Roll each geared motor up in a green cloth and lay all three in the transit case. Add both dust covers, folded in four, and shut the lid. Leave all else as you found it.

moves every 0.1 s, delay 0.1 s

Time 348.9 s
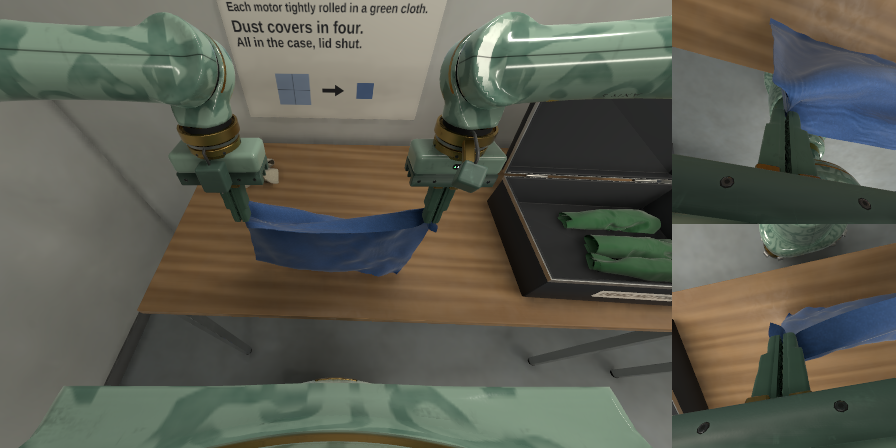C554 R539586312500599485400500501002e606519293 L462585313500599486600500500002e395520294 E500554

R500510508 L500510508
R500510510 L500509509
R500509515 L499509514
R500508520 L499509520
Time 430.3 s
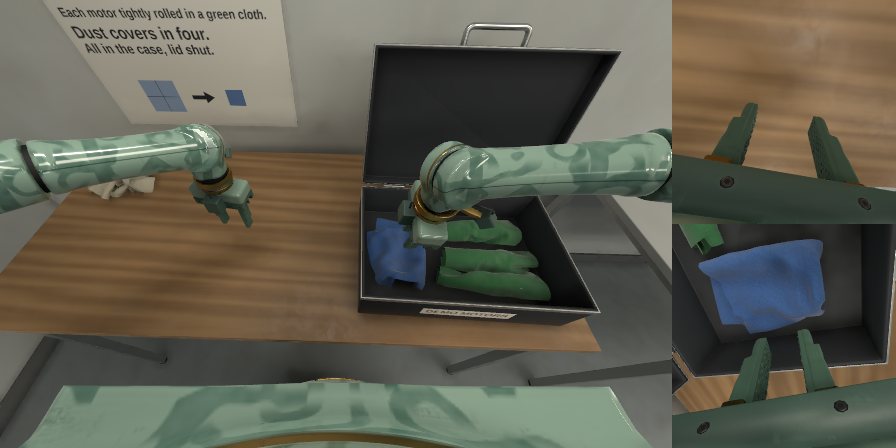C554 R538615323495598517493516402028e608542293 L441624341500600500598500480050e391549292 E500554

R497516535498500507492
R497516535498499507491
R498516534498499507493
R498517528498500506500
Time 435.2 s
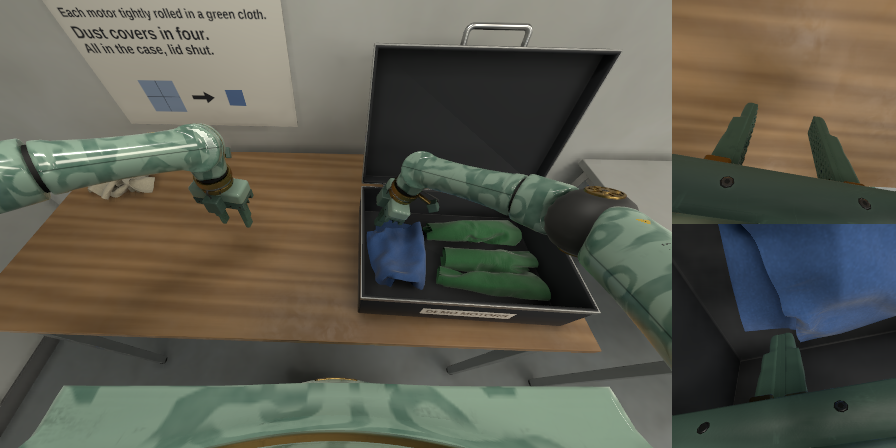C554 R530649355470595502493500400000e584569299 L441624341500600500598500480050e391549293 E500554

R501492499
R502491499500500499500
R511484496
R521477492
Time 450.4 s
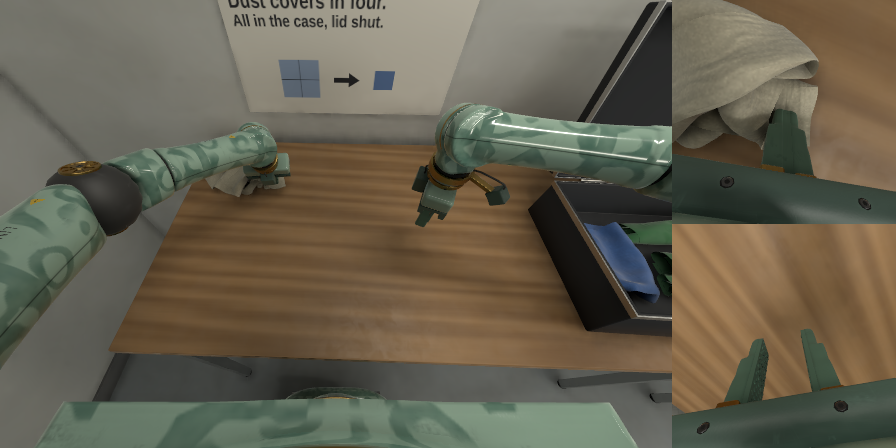C554 R547609332500599511462510408033e609545291 L456634386496590543599500511000e424561303 E500554

L499492496
L499484491500499500500
L499478490
L500477489
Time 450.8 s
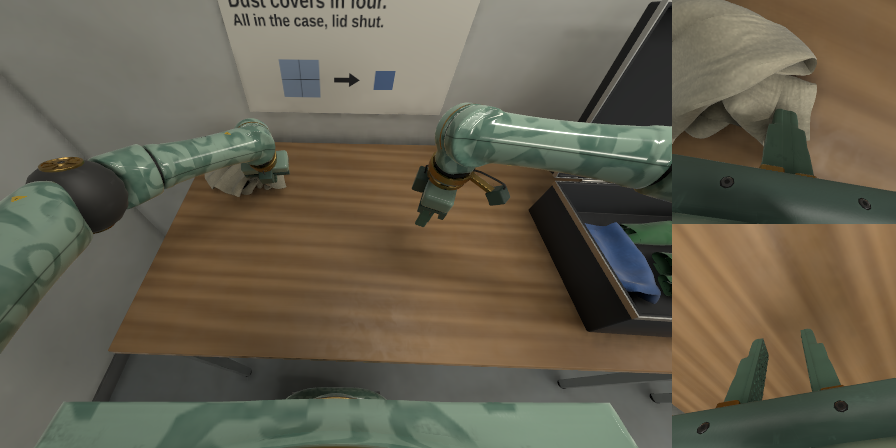C554 R547609332500599511462510408033e609545290 L456630384495590543599500511000e420560303 E500554

L501477490
L501479491
L501486495
L500495498
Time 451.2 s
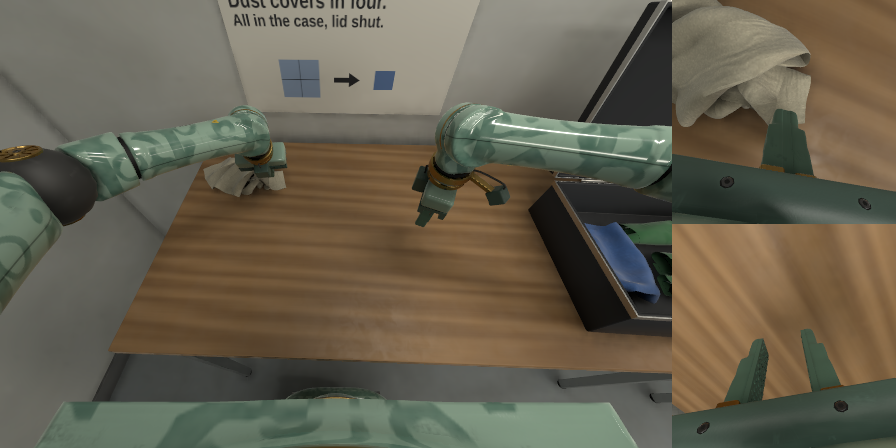C554 R547609332500599511462510408033e609545290 L456621380495590543599500511000e414555302 E500554

hold
hold
L500499499
L501503502500504500500
L503510508498510500500
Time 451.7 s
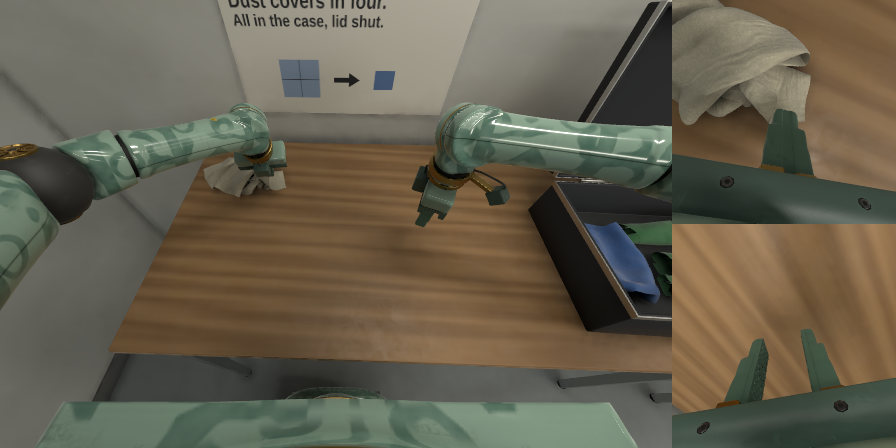C554 R547609332500599511462510408033e609545290 L456620380495590543599500511000e413554302 E500554

L505516512497515500500
L506518512497517500500
L504516509498514500500
L502514504
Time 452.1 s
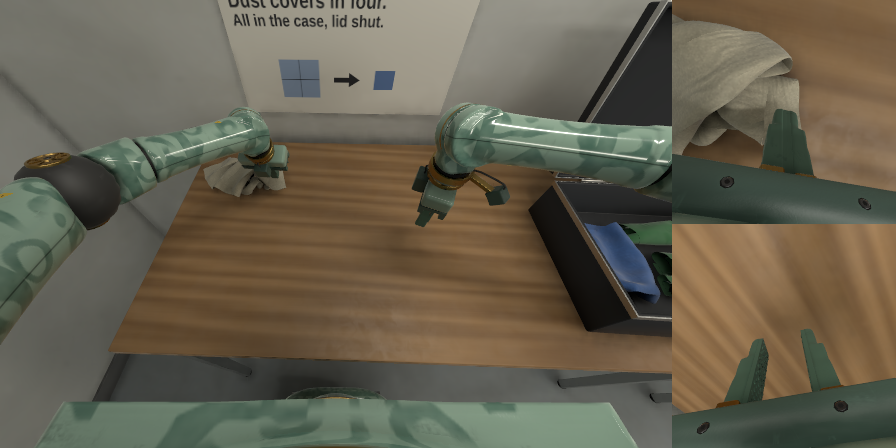C554 R547609332500599511462510408033e609545290 L458627385504592539599500489000e419558303 E500554

L501512501
L500512499
L500510499
hold
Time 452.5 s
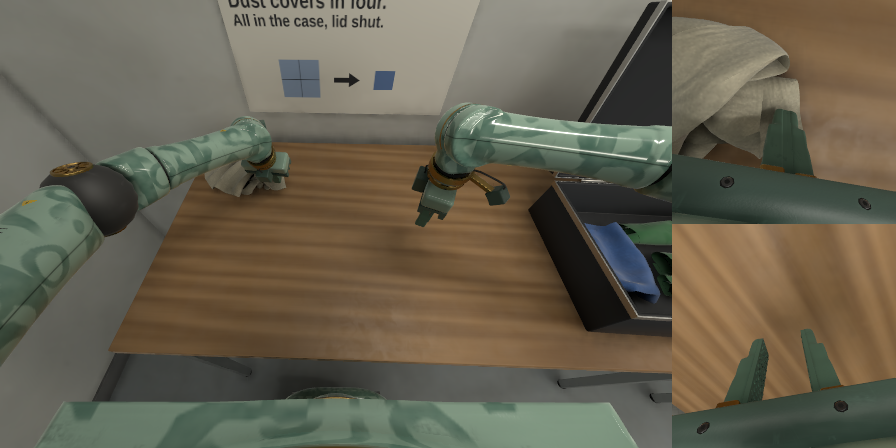C554 R547609332500599511462510408033e609545290 L458633385505592539599500486000e423561303 E500554

hold
hold
L499500499
L499501500
L500502500
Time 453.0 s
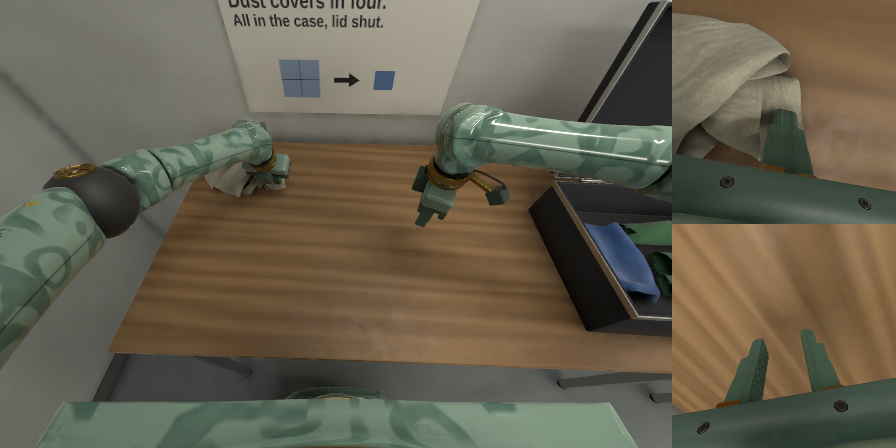C554 R547609332500599511462510408033e609545290 L458634385505592539599500486000e423562303 E500554

L501502499
L503503495499500500500
L509503488498500500500
L513503482497500500500
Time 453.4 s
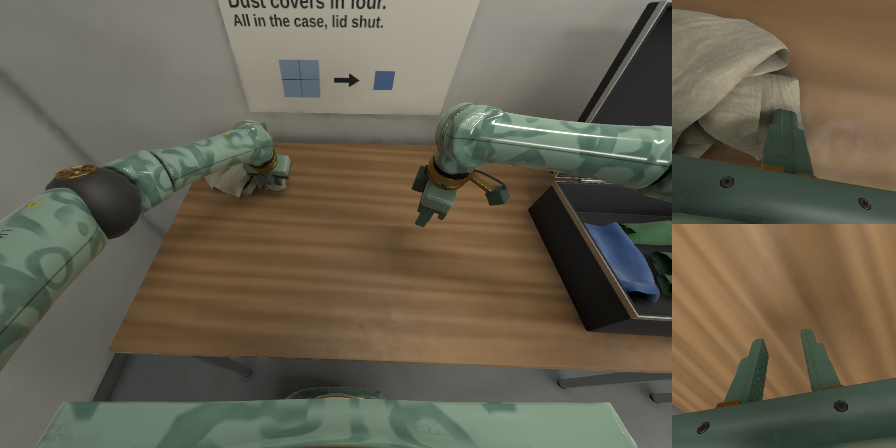C554 R547609332500599511462510408033e609545291 L459634385505592538599500486000e423563303 E500554

L515503479496500501500
L516503479496500501500
L516503480496500500500
L515503480496500500500
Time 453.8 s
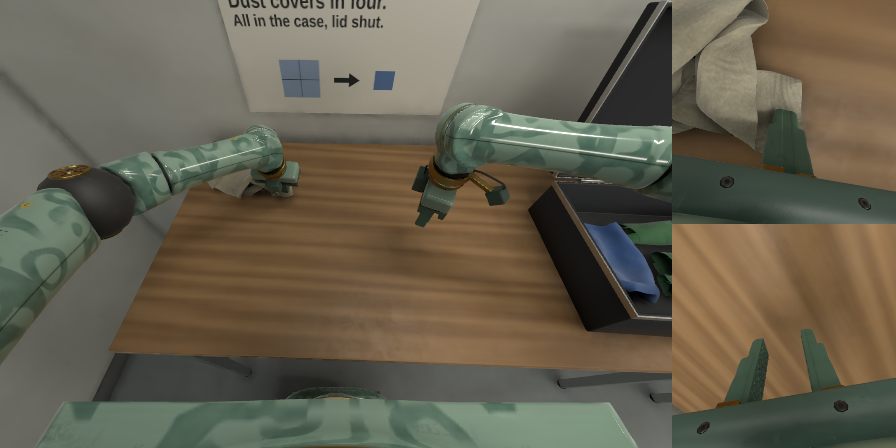C554 R547609332500599511462510408033e609545291 L466634377504594535599501486000e421562302 E500554

L515503480496500500500
L515503479496500500500
L515503479496500500500
L515503480496500500500
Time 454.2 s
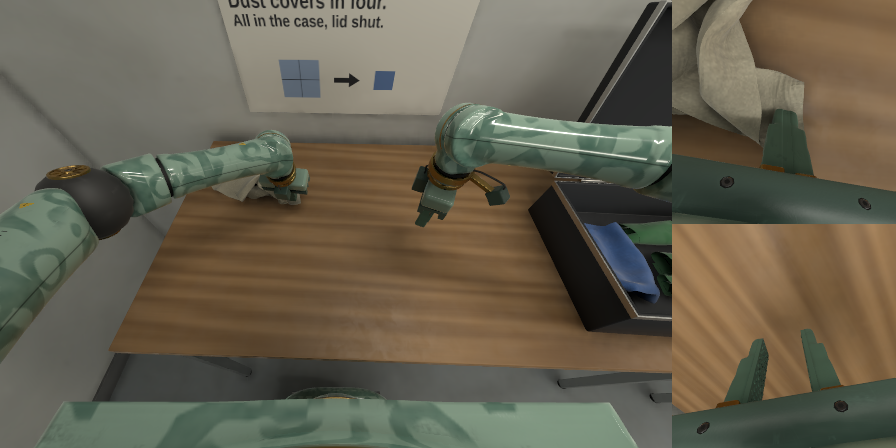C554 R547609332500599511462510408033e609545291 L472634369504595530599501486000e421562302 E500554

L516502480496500500500
L516503479496501500500
L515503479496501500500
L515502480496500500500
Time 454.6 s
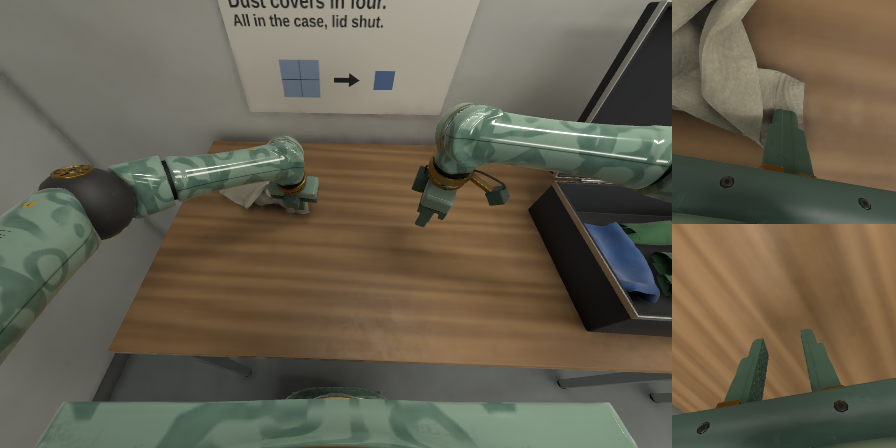C554 R547609332500599511462510408033e609545291 L478634361503596526599500486000e422562302 E500554

L515503480496500500500
L516503480496500500500
L516502479496500500500
L516502479496500500500
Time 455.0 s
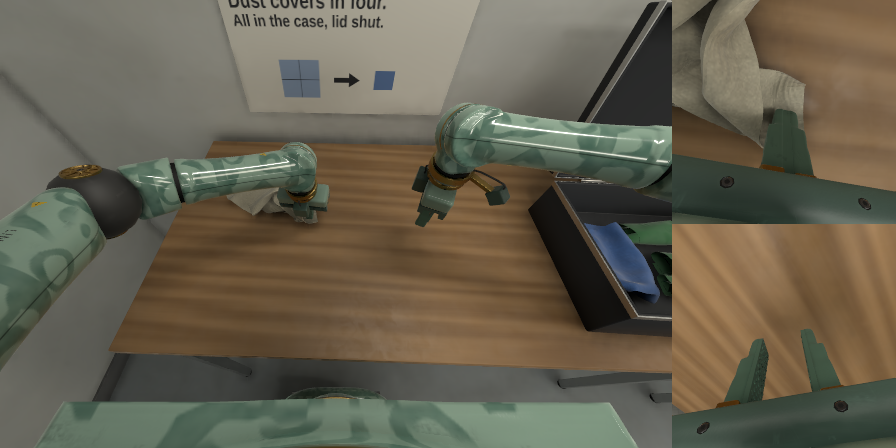C554 R547609332500599511462510408033e609545291 L484634353503598521599500486000e423562303 E500554

L515502480496500500500
L515502480496500501500
L515502479496500501500
L512502483497500500500
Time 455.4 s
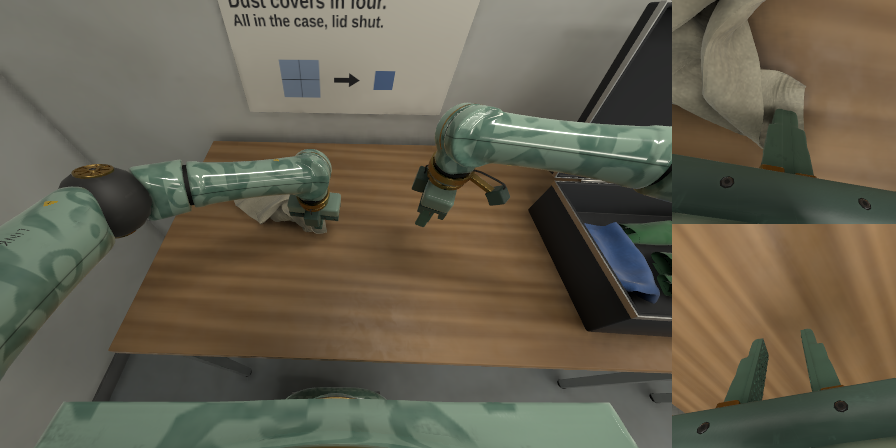C554 R547609332500599511462510408033e609545291 L490635345502599517599501486000e426563303 E500554

hold
L502502497
hold
hold
L501495499499501500500
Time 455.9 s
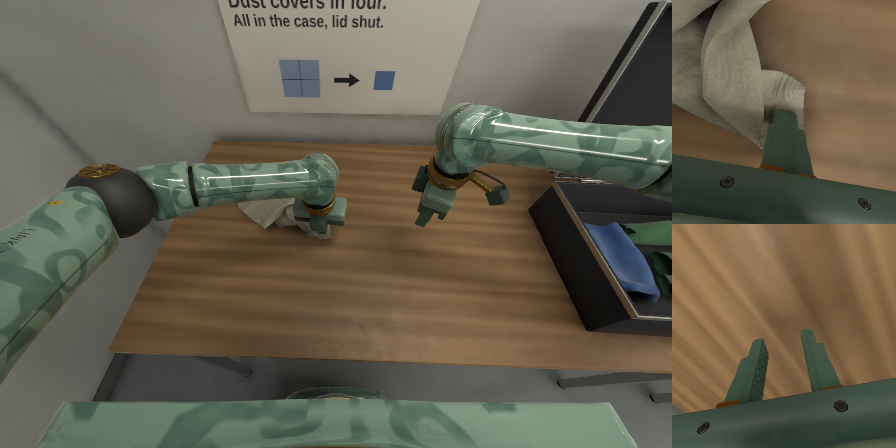C554 R547609332500599511462510408033e609545291 L492635342502599515599500486000e428563303 E500554

L502491499498502500500
L502488499498503500500
L502487499497504500512
L501488500497509500500
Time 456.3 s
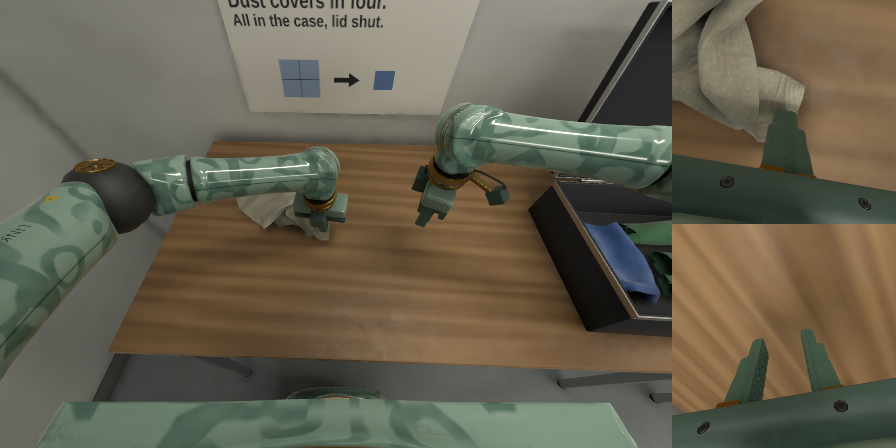C554 R547609332500599511462510408033e609545290 L493631341502599512598500482000e428561304 E500554

L500489501497514501520
L499489502496516502500
L500489501496517502512
L500490501496517502500
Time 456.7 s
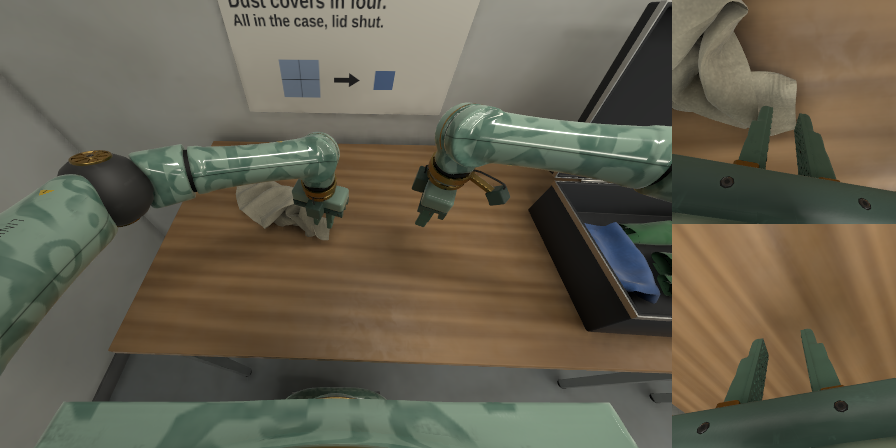C554 R547609332500599511462510408033e609545290 L493626342502600507593500463035e429559305 E500554

L499490501496517501511
L499489501496517501500
L499490501497515502500
L500493501498509501500
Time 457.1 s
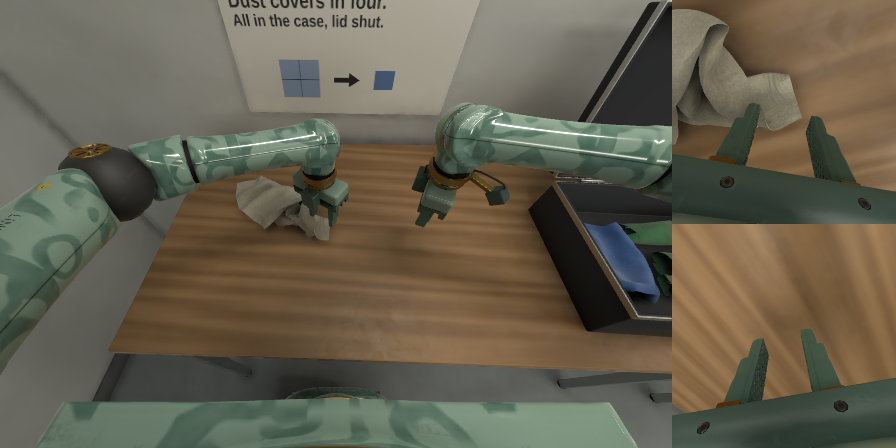C554 R547609332500599511462510408033e609545290 L493622342501600501581500441046e430557305 E500554

hold
hold
hold
L500502499500508500500
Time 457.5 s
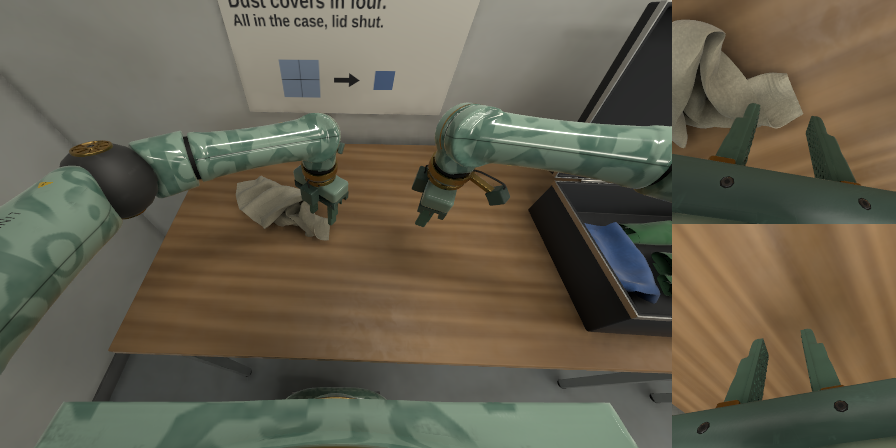C554 R547609332500599511462510408033e609545290 L493621343500600499577499437046e431556306 E500554

L500503498501515500500
L500504497501518500500
L500504498500518500497
L500504498500518500500
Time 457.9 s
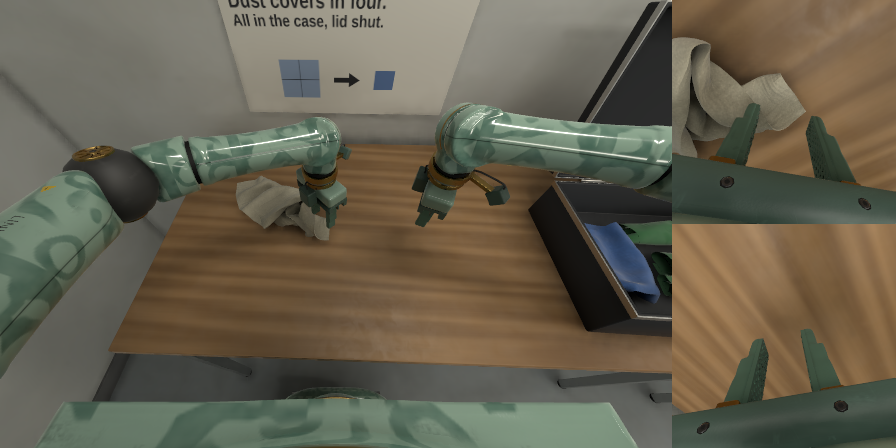C554 R547609332500599511462510408033e609545290 L493622342500600500562500422046e431558305 E500554

L501504498500518500500
L501504498500518500500
L501503498501518500500
L500503498501518500500
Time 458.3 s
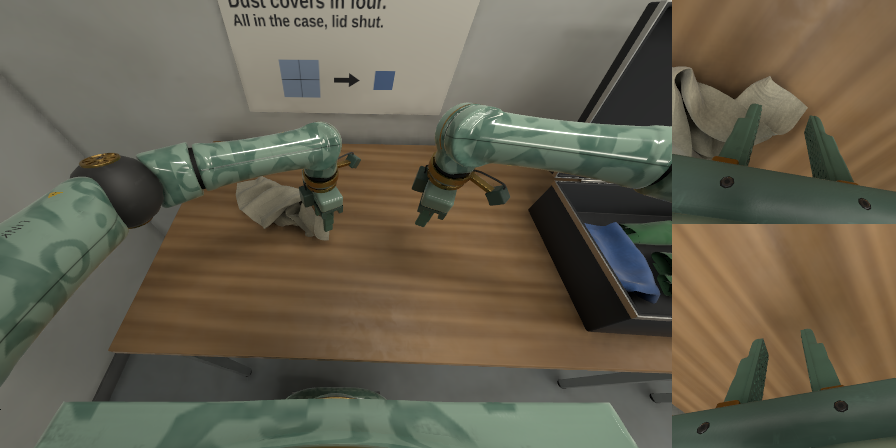C554 R547609332500599511462510408033e609545290 L493624341500600500539500408043e431560305 E500554

L500504498500518500500
L500504498500518500500
L501504498500518500497
L501504498500518500500
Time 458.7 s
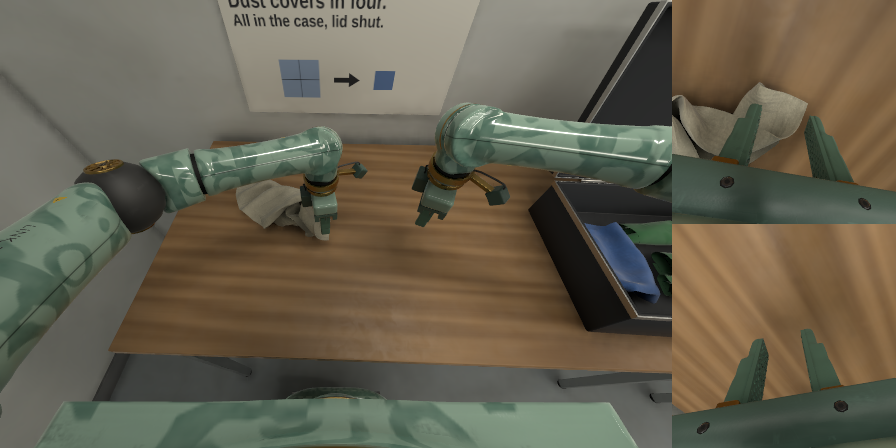C554 R547609332500599511462510408033e609545290 L493626341500600500513500401043e431562304 E500554

L501503498501517500500
L500502498501510500500
L500500499500503500500
hold
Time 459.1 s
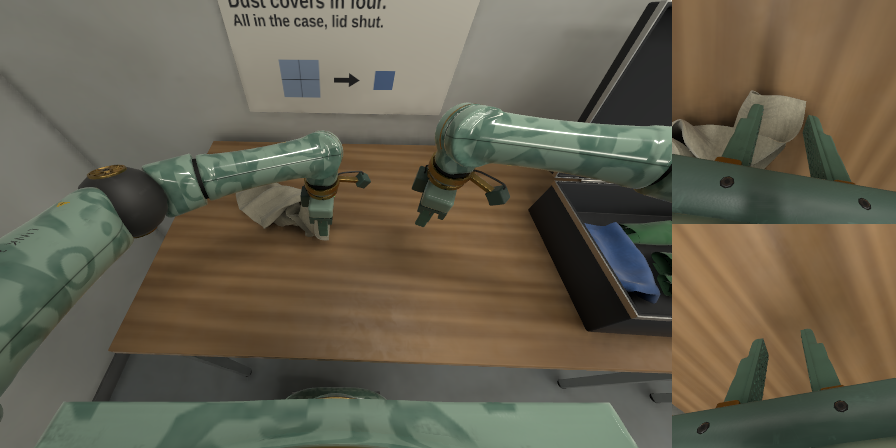C554 R547609332500599511462510408033e609545290 L494627340500600501493501400040e431563304 E500554

L500499500500500500500
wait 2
L500504499
L500509499
L500510500
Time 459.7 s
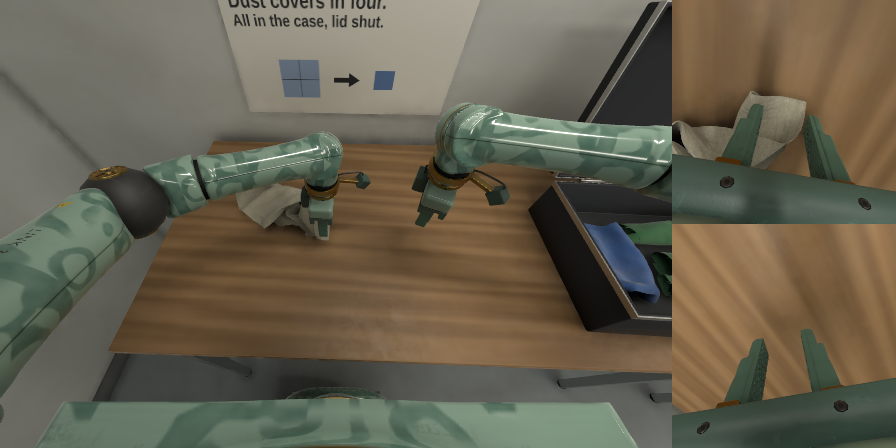C554 R547609332500599511462510408033e609545290 L494629340500600501493501400040e432564303 E500554

L499510500
L499510500
L500509500
L500505500
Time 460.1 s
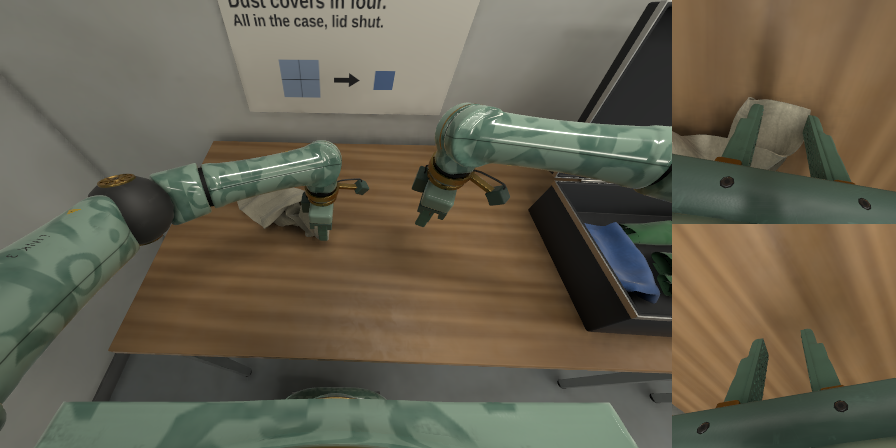C554 R547609332500599511462510408033e609545290 L493633341500600501493501400040e432566303 E500554

L499504499499500500500
hold
hold
hold
hold
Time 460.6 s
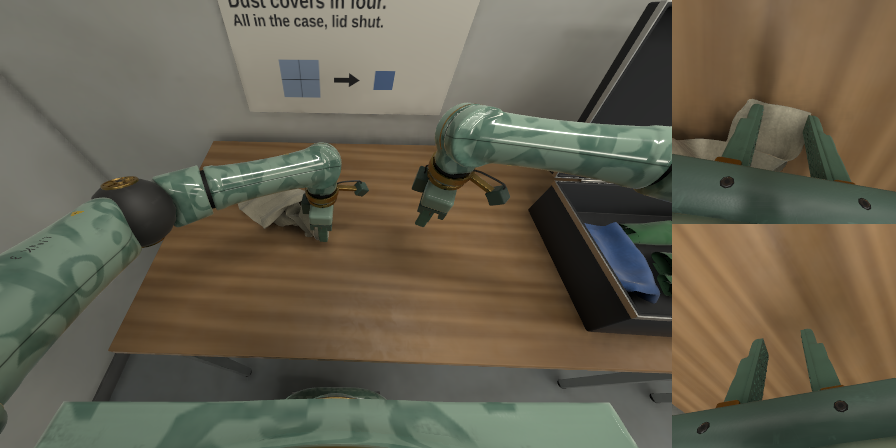C554 R547609332500599511462510408033e609545290 L493634340500600500493500400040e433567302 E500554

hold
L500501500
L500503500
L500504499
L500504499
hold
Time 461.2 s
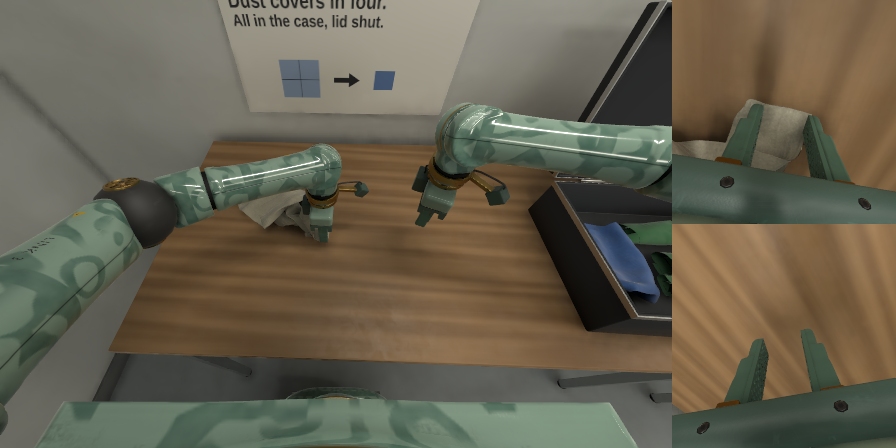C554 R547609332500599511462510408033e609545291 L493635341500600500493500400040e433568302 E500554

hold
hold
L499504500499500500496
hold
L500503501499500500493
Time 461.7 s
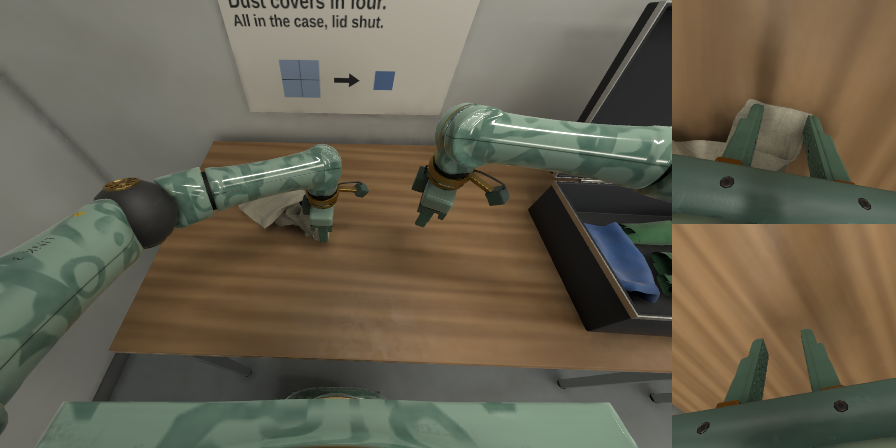C554 R547609332500599511462510408033e609545291 L493635341500600501493501400036e433568302 E500554

L500503501
L500503501500500500495
L499503501
L499503501499501499497
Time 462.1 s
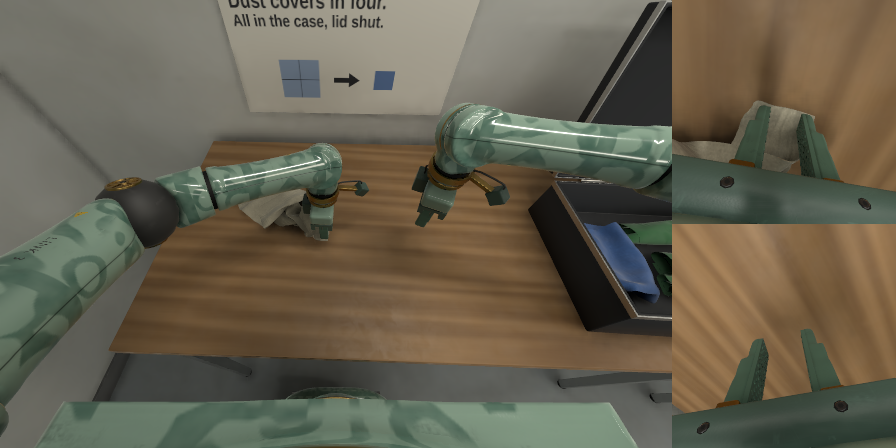C554 R547609332500599511462510408033e609545291 L494635342500600501494501400027e434568302 E500554

hold
L500503501499500500496
L500503502
L499504502500500500496
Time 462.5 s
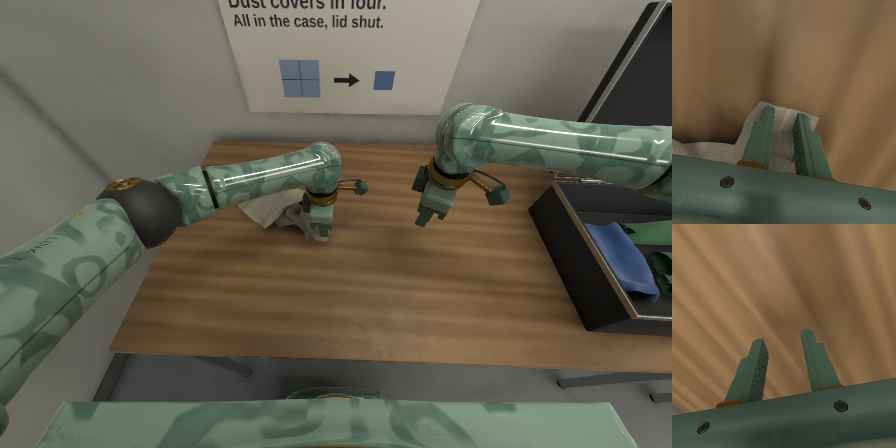C554 R547609332500599511462510408033e609545291 L494635342500600500493500400020e434568302 E500554

L499503502
L499503501500500500497
L499503502
L499504501500500500497
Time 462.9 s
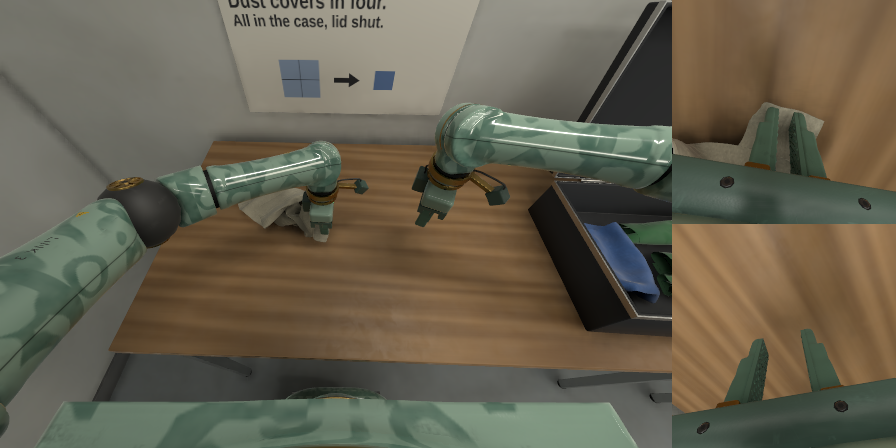C554 R547609332500599511462510408033e609545291 L494635343500600500493500400012e435568302 E500554

L499503502
L500503501499500500497
L500503502
L500504501500500500497
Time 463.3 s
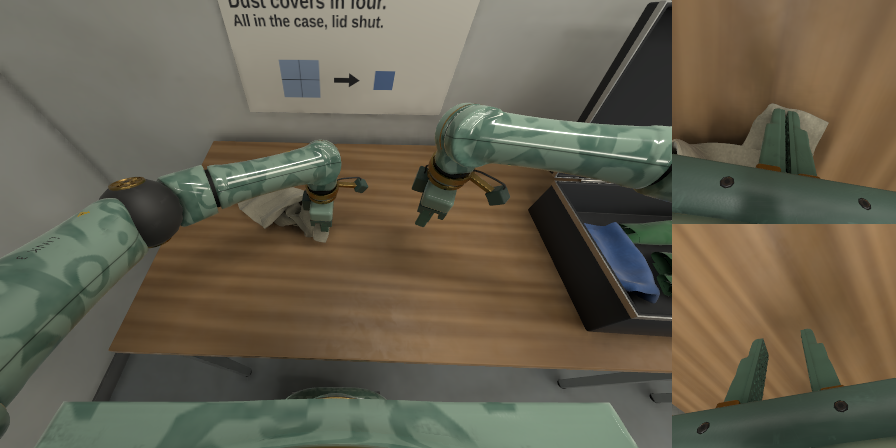C554 R547609332500599511462510408033e609545291 L494635344500600500493500400001e435567302 E500554

L499503502
hold
hold
hold
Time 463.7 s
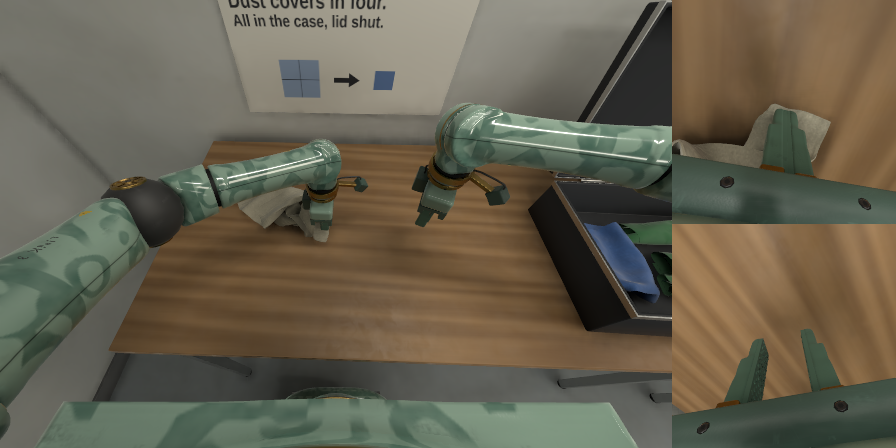C554 R547609332500599511462510408033e609545291 L494635345500600500493500400000e436567303 E500554

hold
R494500499499506500504 L500493500500500500510
R488501499498512501507 L500483500500500500511
R485501499497514501500 L499476500
R486501498497514501504 L497474498500499500508
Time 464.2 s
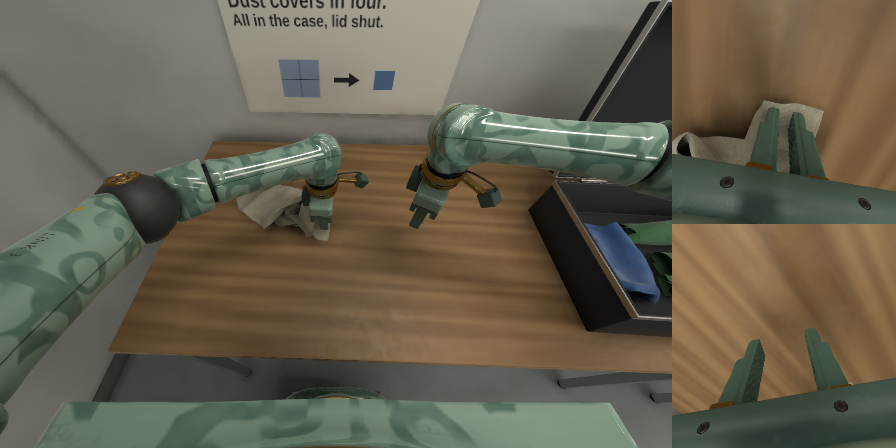C554 R543610331500600509452508413040e607544292 L493630344500600500493500400011e435566303 E500554

R486502498498514501500 L482475495501495500500
R485502498498514501500 L465476493502490500508
R478502499498514501500 L455477491503488500500
R471503500498513501503 L454476490503488500509
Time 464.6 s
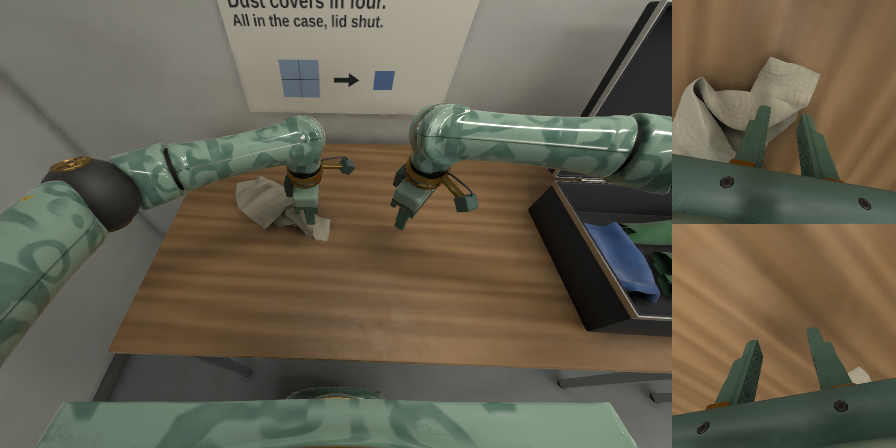C554 R537610331500600505434504425044e602544296 L484620342500600503503503400027e424560303 E500554

R468504500498513501500 L454476490502489500500
R468504500498513501500 L455477490502489500508
R468503501499513501500 L455477490502488500500
R468503501499513501500 L455477490503488499503
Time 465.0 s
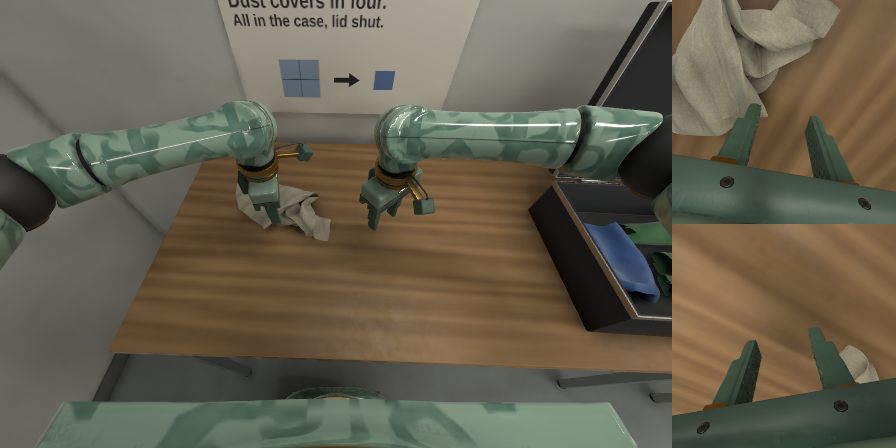C554 R524612331500600502421501439047e591544302 L464610338500600508519508402044e404553298 E500554

R468504500499513500500 L461482489503489499500
R468505500499513500503 L467488487502489499500
R470508501499513501500 L471491487502489499500
R472512501500512501500 L471491488503490499505
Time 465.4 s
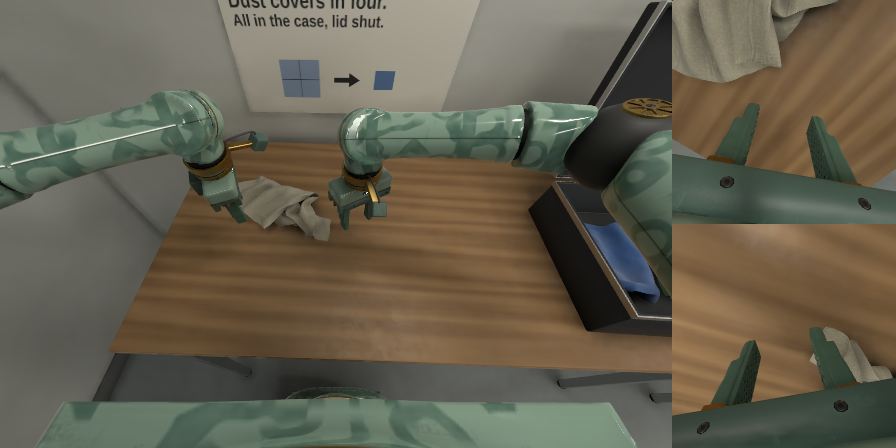C554 R510615332500600500410500456050e577544306 L449603334500599513535512407047e389548289 E500554

R472515501500511500500 L471491488503490499500
R472515501500511500500 L471491488503490499503
R472515501501511501500 L471491488503490499500
R474514501501510501500 L473491488503491499500
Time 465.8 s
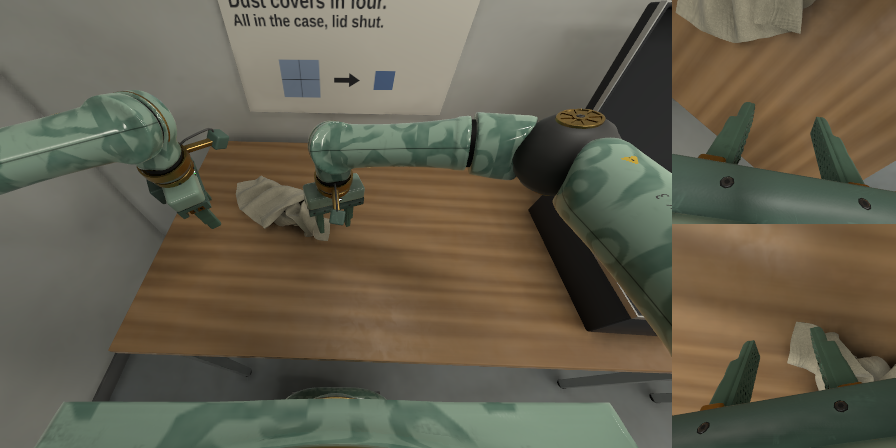C554 R498621333500600499404500472050e565547307 L436599329500598518549516414055e378545278 E500554

R484509500500506500500 L483494492
L494498497500498500500
hold
hold
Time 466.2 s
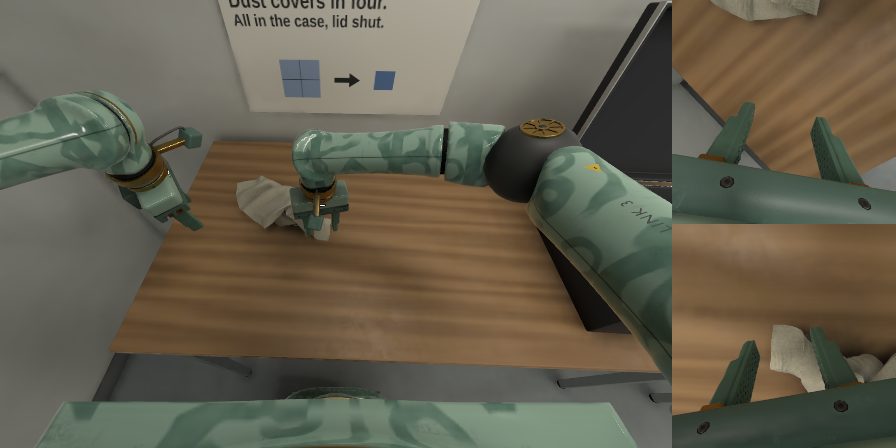C554 R492624333500600499402500479050e557550307 L430597326500598520555517418055e373544271 E500554

R498504501501500501493 L500500499
R496509503
R495512504501500500494
R496511504
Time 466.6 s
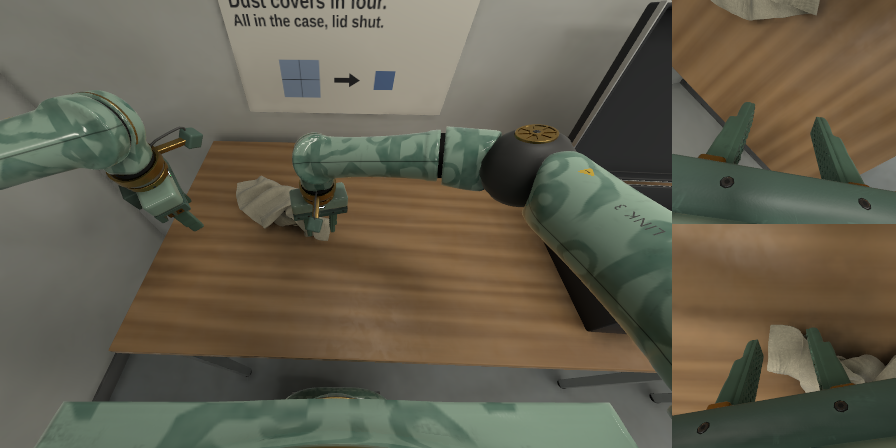C554 R491627334500600500402500479036e556552307 L430598326500598520555517418055e373544271 E500554

R497510502
R499509500
R500508500
R500507500
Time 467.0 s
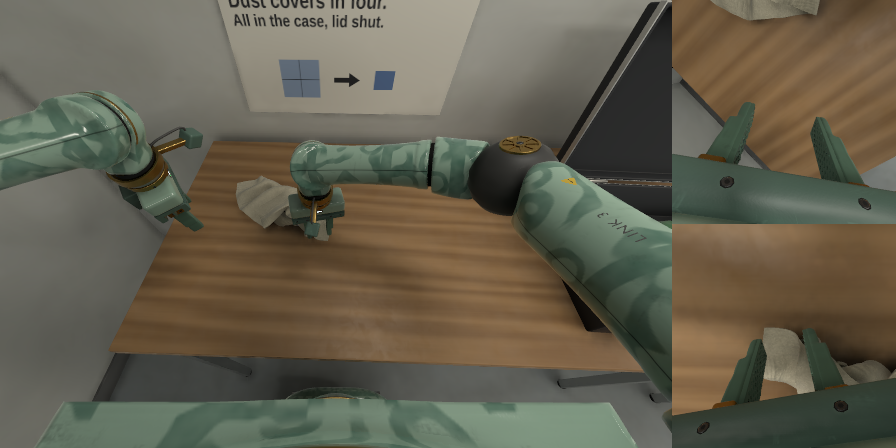C554 R490631335500600501402500479037e553555306 L430598326500598520555517418055e373544271 E500554

R500508500
R501508500
hold
R500501499
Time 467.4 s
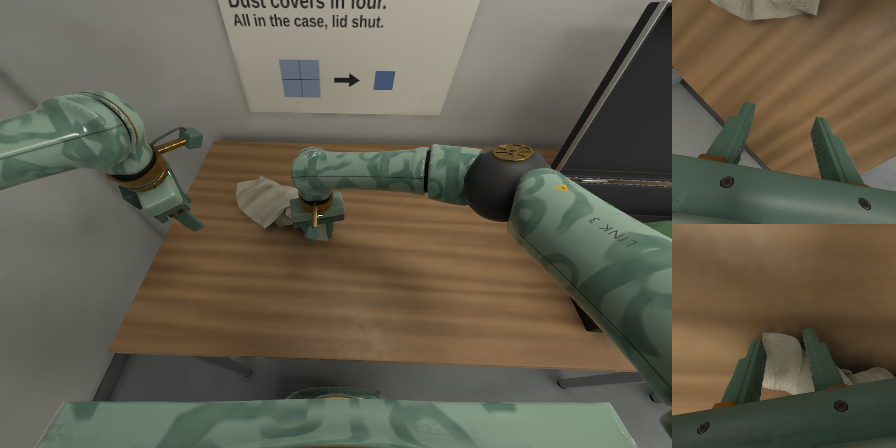C554 R490635335500600501402500479037e553557305 L430598326500598520555517418055e373544271 E500554

hold
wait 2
R500500500
R500501500
R500502500
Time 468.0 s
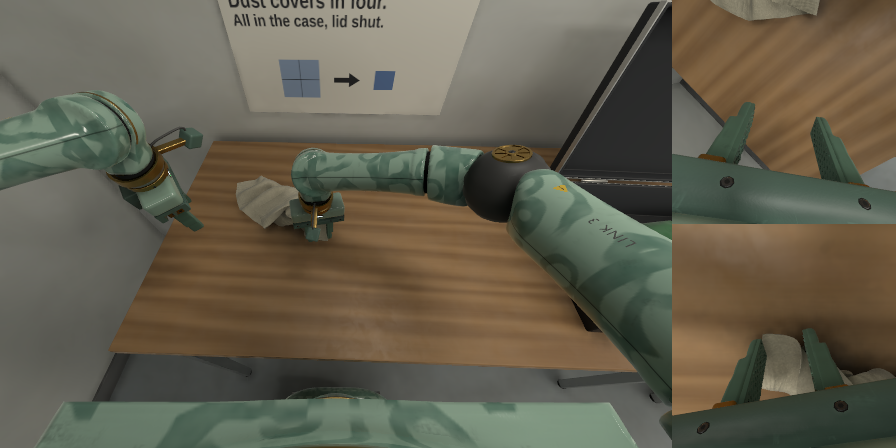C554 R490635335500600501402500479037e553557305 L430598326500598520555517418055e373544271 E500554

R501502499
R501502499
R500502500500500500495
R499502500
